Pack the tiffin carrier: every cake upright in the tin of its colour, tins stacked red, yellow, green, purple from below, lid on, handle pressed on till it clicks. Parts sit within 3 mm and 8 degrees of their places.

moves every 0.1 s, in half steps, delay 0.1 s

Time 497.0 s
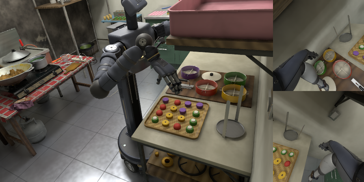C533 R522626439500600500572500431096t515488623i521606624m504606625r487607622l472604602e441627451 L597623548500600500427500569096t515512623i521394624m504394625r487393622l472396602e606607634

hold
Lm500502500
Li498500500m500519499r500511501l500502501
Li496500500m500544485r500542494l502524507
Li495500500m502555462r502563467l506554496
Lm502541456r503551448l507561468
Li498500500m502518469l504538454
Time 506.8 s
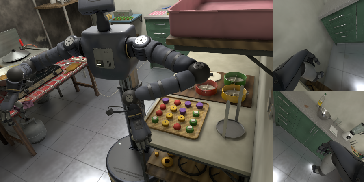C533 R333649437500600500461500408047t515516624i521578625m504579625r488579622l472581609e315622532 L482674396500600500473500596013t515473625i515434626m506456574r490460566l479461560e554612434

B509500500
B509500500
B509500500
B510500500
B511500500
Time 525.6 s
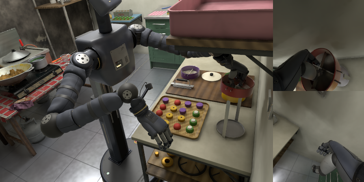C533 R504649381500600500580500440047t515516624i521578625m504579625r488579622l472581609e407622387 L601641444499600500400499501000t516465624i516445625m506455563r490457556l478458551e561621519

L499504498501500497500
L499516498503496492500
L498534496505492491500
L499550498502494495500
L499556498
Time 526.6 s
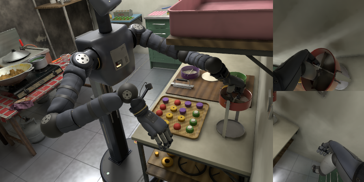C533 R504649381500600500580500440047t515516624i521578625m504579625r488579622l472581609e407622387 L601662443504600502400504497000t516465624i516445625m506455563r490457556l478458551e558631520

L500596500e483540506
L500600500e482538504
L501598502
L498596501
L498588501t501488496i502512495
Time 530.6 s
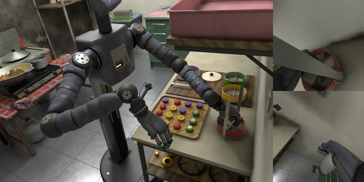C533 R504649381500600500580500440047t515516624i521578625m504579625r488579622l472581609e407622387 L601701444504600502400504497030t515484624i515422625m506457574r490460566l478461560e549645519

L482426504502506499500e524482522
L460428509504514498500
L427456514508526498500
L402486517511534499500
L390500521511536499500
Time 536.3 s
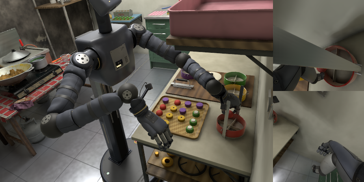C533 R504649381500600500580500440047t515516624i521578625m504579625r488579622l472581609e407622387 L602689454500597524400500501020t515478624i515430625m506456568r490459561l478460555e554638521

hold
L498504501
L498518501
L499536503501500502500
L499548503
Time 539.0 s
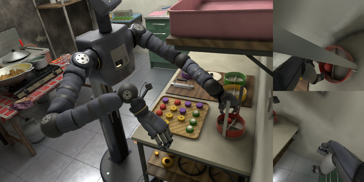C533 R504649381500600500580500440047t515516624i521578625m504579625r488579622l472581609e407622387 L594681451501597523400500504024t515480624i515426625m506457572r490460564l479461558e555638521

L441480538491524509500t499501500r500500502l500500502
L450506565488532512500l500500501
L456518578487534513500
L458522579486534512500e510522624
L458522577486534512500
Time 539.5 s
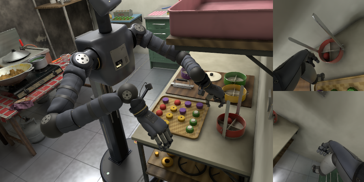C533 R505649381500600500580500440047t515516624i521578625m504579625r488579622l472581609e407622387 L582680464498599514404494528024t515481624i515426625m506457574r490460566l479461559e559645548

L457520575487534511500
L457520575487532511500
L459520576486532512500
L459520576486532512500
L456520573487534511500
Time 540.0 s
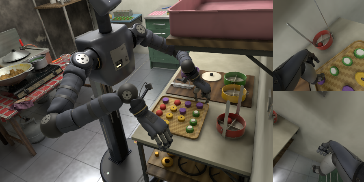C533 R504649381500600500580500440047t515516624i521578625m504579625r488579622l472581609e407622387 L570686484491600503418491557024t515481624i515426625m506457574r490460566l479461559e555643581

L454520570487534511500
L450520567486532512500
L444520563486532512500
L438520555487532511500
L433520549487532511500
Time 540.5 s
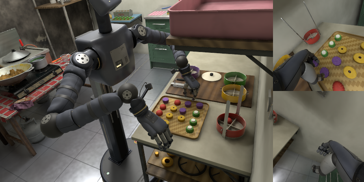C533 R504649381500600500580500440047t515516624i521578625m504579625r488579622l472581609e407622387 L555691502482598495441493580024t515481624i515426625m506457574r490460566l479461559e548629606

L437516540487528511500
L451512527491522509500
L470508515496512504500
hold
hold
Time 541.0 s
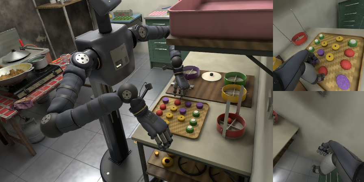C533 R504649381500600500580500440047t515516624i521578625m504579625r488579622l472581609e407622387 L542694509474596491458497591025t515481624i515426625m506457574r490460566l479461559e545622612

L499500498
L499500498500502500500
L500500500
hold
hold
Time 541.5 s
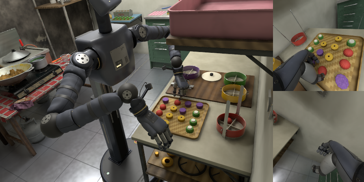C533 R504649381500600500580500440047t515516624i521578625m504579625r488579622l472581609e407622387 L542694509474596492458497591025t515481624i515426625m506457574r490460566l479461559e546622612

L499514498501498502500t500504500i500496500
L499526498
L499534498
L500536500
L500532500e501512493
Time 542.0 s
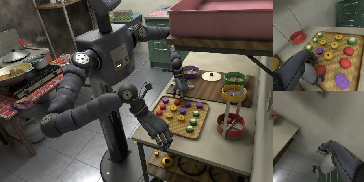C533 R504649381500600500580500440047t515516624i521578625m504579625r488579622l472581609e407622387 L542701509473596492458496591030t515485624i515422625m506457574r490460566l479461559e545627611

L500524500
L500514500
hold
hold
hold
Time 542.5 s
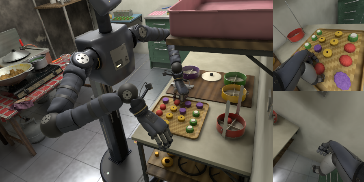C533 R504649381500600500580500440047t515516624i521578625m504579625r488579622l472581609e407622387 L542705509473596492458496591030t514485624i515422625m506457574r490460566l479461559e545628610

Lt500494500i500505500
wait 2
Lt500496500i500504500
Lt500499500i500501500
Lt501497500i501504500m500500498r500500499l500500499
Lm500500497r500500497l500500497
Lt501496499i501505499m500500497
L500486500t500495499i500505499m500500497r500500497
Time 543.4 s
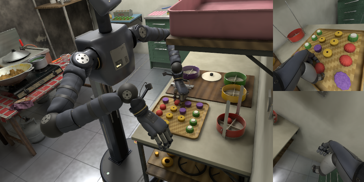C533 R504649381500600500580500440047t515516624i521578625m504579625r488579622l472581609e407622387 L542705509473596492458496591022t515479624i515427625m507457571r490460563l478461557e545628610

L500464500r500499498l501499498
L510444493500496500500m500500498
L528436484500488500500r500499499
L552444470500478500500
L574462455500470500500
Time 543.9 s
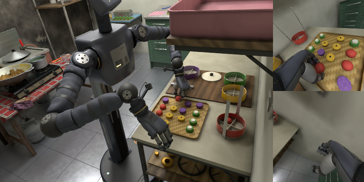C533 R504649381500600500580500440047t515516624i521578625m504579625r488579622l472581609e407622387 L548691506474596489450496586021t515478624i515428625m507457569r490459561l479460555e547624610

L582476440500464500500
L576482429500462500500
L567482423500460500500
L560480419500460500500
L559480417499462498500e523550406
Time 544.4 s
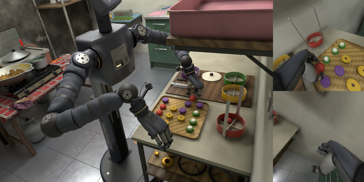C533 R504649381500600500580500440047t515516624i521578625m504579625r488579622l472581609e407622387 L566686489478596482425496567020t515478624i515428625m507457568r490459561l479460555e552639592

L559480415501462497500
L559482415501462497500
L557482416499460498500
L557482416499460498500
L557480416500462500500
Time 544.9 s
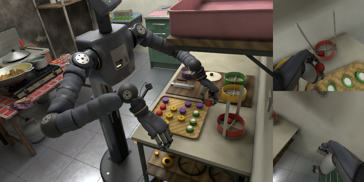C533 R504649381500600500580500440047t515516624i521578625m504579625r488579622l472581609e407622387 L584681464487596475405496532020t515478624i515429625m507457568r490459561l479460555e557648564

L555488413502464499500e504494382
L555500408501466497500e498486378
L551518408501472497500
L542536413499480498500
L530546429499488498500
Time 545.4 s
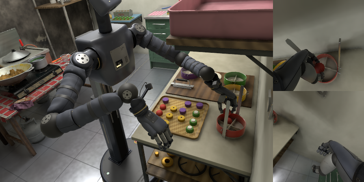C533 R504649381500600500580500440047t515516624i521578625m504579625r488579622l472581609e407622387 L599683440494596473400496505020t515478624i515429625m507457568r490459561l479460555e555645532

L518542451499494498500
L511528472
hold
hold
hold
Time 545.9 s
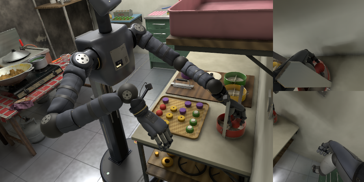C533 R504649381500600500580500440047t515516624i521578625m504579625r488579622l472581609e407622387 L601689432496596473400496502020t515478624i515429625m507457568r490459561l479460555e552644523

hold
L499518503500498500500
L500538504
L500550504498498501500
L499552503
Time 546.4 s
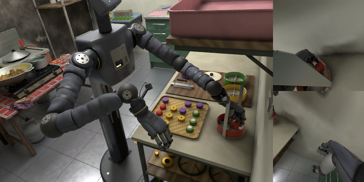C533 R504649381500600500580500440047t515516624i521578625m504579625r488579622l472581609e407622387 L601695433496596472400496501020t515478624i515429625m507457568r490459561l479460555e550646523

L498544501500500500500
L498530501
L500516500
hold
hold
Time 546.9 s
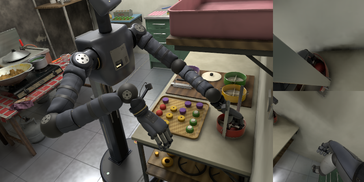C533 R504649381500600500580500440047t515516624i521578625m504579625r488579622l472581609e407622387 L601702433496596472400496501020t515478624i515429625m507457568r490459561l479460555e548648522

hold
Lt500497500i500502500
Lt500499500i500501500
Lt500501500i500499500
Lt500502500i500498500
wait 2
Li500497500
Lt500501500
hold
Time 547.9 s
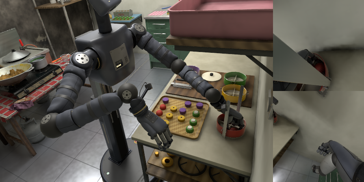C533 R504649381500600500580500440047t515516624i521578625m504579625r488579622l472581609e407622387 L601702433496596472400496501022t515480624i516428625m507457568r490459561l479460555e548648522

Li499497500
L501498502
L501478502i499497500e512490507
L500450504t499502500
L496422515t499501500m500500502r500500501l500500501
L491410531500502500500m500500503r500500502l500500502
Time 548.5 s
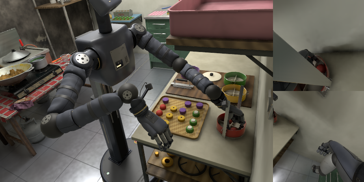C533 R504649381500600500580500440047t515516624i521578625m504579625r488579622l472581609e407622387 L601690435496596472400496501025t515481624i515425625m507457569r490459562l479460556e551646525

L476416552499506498500m500500504
L461434566500512500500m500500503r500500502l500500502
L442464562500522500500m500500503r500500502e517510585
L426492548500534500500
L418512536500540500500r500500502l500501501
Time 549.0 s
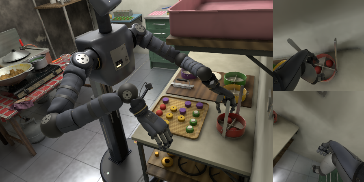C533 R504649381500600500580500440047t515516624i521578625m504579625r488579622l472581609e407622387 L589679449493596472401498517025t514481624i515425625m507457574r490459564l479460558e556648545

L419516531498540501500
L420516528498538501500r500501501
L421516530499538498500l500500501e495504558
L421516530499540498500e496500555
L419516531498540501500e496498551
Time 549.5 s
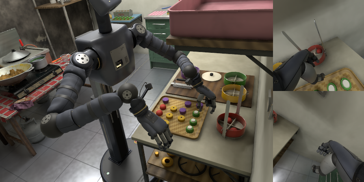C533 R504649381500600500580500440047t515516624i521578625m504579625r488579622l472581609e407622387 L564683457484596476416500554025t514481624i515425625m507457574r490460566l478461559e555651561

L420518528498538501500
L420516528500538500500
L420516528499538498500
L421516530499538498500
L424516531498538501500
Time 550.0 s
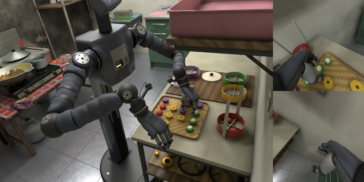C533 R504649381500600500580500440047t515516624i521578625m504579625r488579622l472581609e407622387 L545687464479596481437501578025t514481624i515425625m507457574r490460566l478461560e553651573

L423516534498538501500
L426516536499538498500
L426516541499540498500e502484530
L431514545500540500500e505478533
L434514551498538501500e500478536
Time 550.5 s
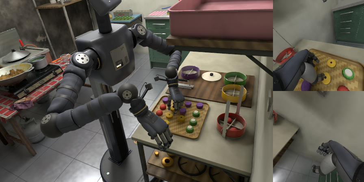C533 R504649381500600500580500440047t515516624i521578625m504579625r488579622l472581609e407622387 L523692476474596490473502596025t514481624i515425625m507457574r490460566l478461560e552648581

L437516558498538501500e499478538
L442516560499536498500e499478538
L455512549499528498500
L469506536500520500500
L485504519
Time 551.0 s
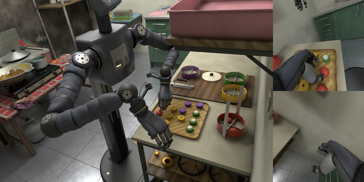C533 R504649381500600500580500440047t515516624i521578625m504579625r488579622l472581609e407622387 L511695489473596496498504600025t514481624i515425625m507457574r490460566l478461560e551643590

hold
hold
hold
L500518496t500504500i500497500
L500536491
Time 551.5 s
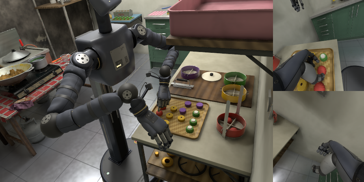C533 R504649381500600500580500440047t515516624i521578625m504579625r488579622l472581609e407622387 L510697489473596496498503600026t514482624i515424625m507457574r490460566l478461560e551643590

L499542494501500502500
L501538497
L500524500
hold
hold
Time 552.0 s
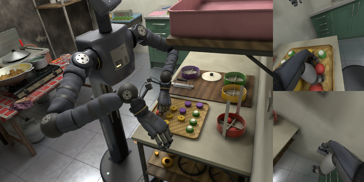C533 R504649381500600500580500440047t515516624i521578625m504579625r488579622l472581609e407622387 L510704488472596497499503600030t514485624i515422625m507457574r490460566l478461560e549646589

hold
Lt500494500i500505500
hold
hold
Lt500496500i500504500
Lt500501500i500501500
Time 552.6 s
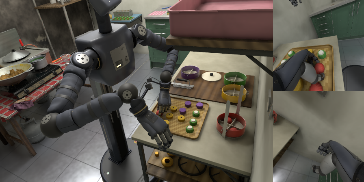C533 R504649381500600500580500440047t515516624i521578625m504579625r488579622l472581609e407622387 L510704488472596497498503600023t514480624i515427625m507457574r490460566l478461560e549646589

Lt501497500i501503500m500500499r500500499l501500499
Lm500500497r500500498l501500498
Lt501495499i501504499r500500497l501500497
L500488500m500500497r500500497
L500464500m500500497l500500498
L512446492i500504500r499499498l500499498
L530440479
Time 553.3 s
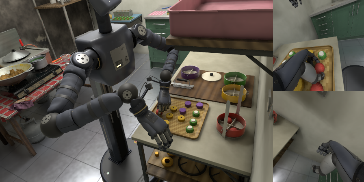C533 R504649381500600500580500440047t515516624i521578625m504579625r488579622l472581609e407622387 L510699488472596497498503600021t515478624i516428625m507457570r491460562l479461556e551644589

L552452461
L575474448
L592490448
L602494454
L606496461
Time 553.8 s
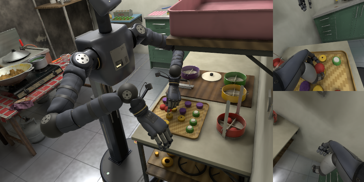C533 R504649381500600500580500440047t515516624i521578625m504579625r488579622l472581609e407622387 L529691477472596497499503600021t515478624i515428625m507457569r490459561l479460555e558639580

L606496466499498498500
L606494466e517484467
L606494466e516488461
L605496464e512496456
L604498462e510500448
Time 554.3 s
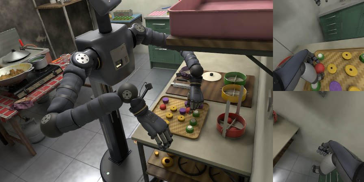C533 R504649381500600500580500440047t515516624i521578625m504579625r488579622l472581609e407622387 L558690467472596497498503600020t515478624i515429625m507457569r490459561l479460555e563636570

L600496455499498498500e508500436
L596496446e508498420
L586498435e502496405
L577498426e497492390
L559500431e490488394
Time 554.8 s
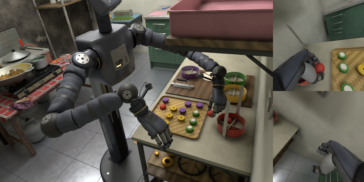C533 R504649381500600500580500440047t515516624i521578625m504579625r488579622l472581609e407622387 L583689453472596496498503600020t515478624i515429625m507457569r490459561l479460555e564635546

L541500447e489486414
L523500469
L510500488
hold
hold
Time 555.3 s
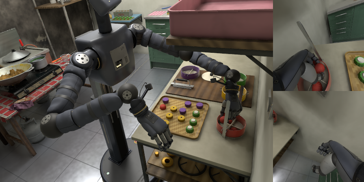C533 R504649381500600500580500440047t515516624i521578625m504579625r488579622l472581609e407622387 L591689443473596496497503600020t515478624i515429625m507457569r490459561l479460555e562633533

Lt499496500m500499499
L500510500500498500500
L498528501
L498544501500498500500
L499550503501498502500i500504499
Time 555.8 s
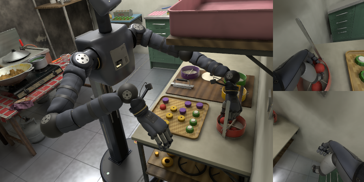C533 R504649381500600500580500440047t515516624i521578625m504579625r488579622l472581609e407622387 L591693443473596496496503600020t514478624i515429625m507456568r490459561l479460555e561635532

L501544502
L500534500500498500500
L500520500
hold
Lt501495499
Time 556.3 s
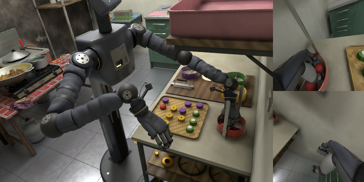C533 R504649381500600500580500440047t515516624i521578625m504579625r488579622l472581609e407622387 L591702443472596496495503600020t514478624i515429625m507456568r490459561l479460555e558638529

hold
hold
Lt500498500i500502500
Lt499500500i500501500
Lt500502500i500498500
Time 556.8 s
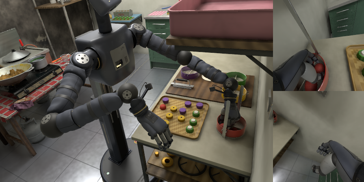C533 R504649381500600500580500440047t515516624i521578625m504579625r488579622l472581609e407622387 L591702443472596496495503600020t515477624i515429625m507456568r490459561l479460555e558638529

Lt500503500i500497500
hold
hold
hold
Li500498500
L502488499t499502500
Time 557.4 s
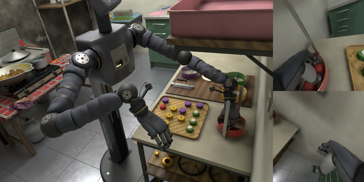C533 R504649381500600500580500440047t515516624i521578625m504579625r488579622l472581609e407622387 L591702443472596496495503600023t515480624i515427625m507456568r490459561l479460555e558638529

L502466499
L499440507m500500501r500500501l500500501
L500424522t501500500m500501503r500500502l500500502e529474555
L498436550m500501505l500501503e529478577
L493468581498502501500r500500502l501501503e522494598
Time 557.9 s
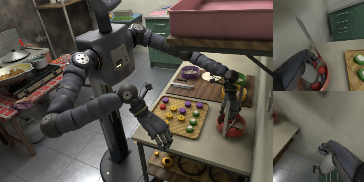C533 R504649381500600500580500440047t515516624i521578625m504579625r488579622l472581609e407622387 L591687448473596496495503600025t515482624i515426625m507457571r490459563l478460557e564633541

L481496597496510497500m500500503r500500502
L463504587492522493500r500500502l500500501
L449504568490530489500r500500502l500500501
L443504546490534489500
L441506534490534489500
